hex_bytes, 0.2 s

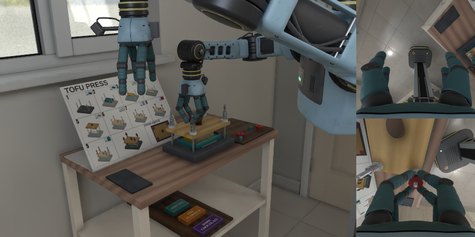R 36 339 1048, 0 100 0, 83 0 -56, 4, tips 19 -10 131, 19 11 131, -19 10 131, -19 -10 131. L -89 142 705, 0 100 0, 10 0 99, 112, tips 19 66 131, 19 -66 131, -19 -66 131, -19 66 131. Base. Camera 489, -1 31 95, 100 3 0

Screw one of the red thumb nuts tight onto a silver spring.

7F77F9801804803CC0FFF800800800800800800800800800800800800800800800800800800000800800800800800800800800800800800800800800800
